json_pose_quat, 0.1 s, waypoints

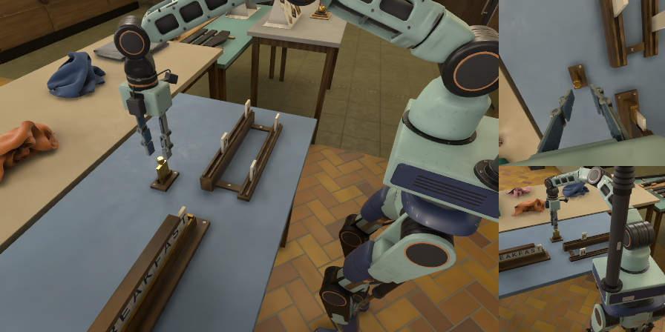R 634 268 132, 0 1 -100, -99 -17 -1, 39. Base. Camera 149 693 612, 34 -67 -66, -88 -47 2
{"arm": {"position": [0.634, 0.268, 0.132], "rotation": [0.005, -0.763, 0.646, 0.002], "gripper": 0.039}, "base": [0.000, 0.000, 0.000]}

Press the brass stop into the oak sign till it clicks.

{"arm": {"position": [0.648, 0.259, 0.131], "rotation": [0.005, -0.761, 0.649, -0.001]}}
